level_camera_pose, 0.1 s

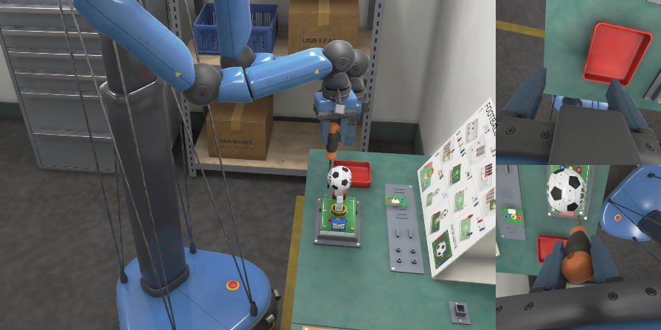R 190 811 1194, 0 100 0, -99 0 -15, 33. L 268 931 1393, 0 100 0, -14 0 -99, 82. Base. Camera 1045, -2 60 80, 100 3 0
R547703548500600500401500485033 L567733598500600500486500401082 B500500500

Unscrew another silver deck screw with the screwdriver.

R551701548500600500405500531000
